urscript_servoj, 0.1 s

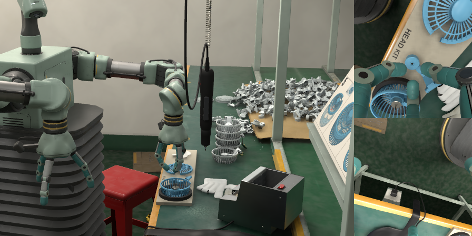R joints 8 109 -8 130 -103 93 98, 295 -426 172, 0 0 -100, 0 100 0, 142, tips 0 -82 147, 71 41 147, -71 41 147. L joints 85 18 -90 97 -130 109 114, 481 35 64, 0 0 -100, 35 94 0, 21, tips 0 21 144, 16 -9 144, -15 -9 144. Torso joints 265. Base. Camera 905 -1697 786, -22 93 -30, 97 23 1
servoj([0.1360, 1.9068, -0.1356, 2.2763, -1.7961, 1.6280, 1.7160]) # right
rq_move(0) # right
set_thumb([0.000, -0.082, 0.147]) # right
set_index([0.071, 0.041, 0.147]) # right
set_middle([-0.071, 0.041, 0.147]) # right
servoj([1.4785, 0.3186, -1.5644, 1.6927, -2.2695, 1.8950, 1.9817]) # left
rq_move(217) # left
set_thumb([0.000, 0.021, 0.144]) # left
set_index([0.016, -0.009, 0.144]) # left
set_middle([-0.015, -0.009, 0.144]) # left
set_torso([0.265])
set_base([0.000, 0.000, 0.0000])

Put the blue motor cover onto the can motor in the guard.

servoj([1.4207, 0.3158, -1.5860, 1.6819, -2.3065, 1.8461, 1.9866]) # left
rq_move(213) # left
set_thumb([0.000, 0.024, 0.147]) # left
set_index([0.021, -0.012, 0.147]) # left
set_middle([-0.021, -0.012, 0.147]) # left
set_base([0.000, 0.000, -0.0002])
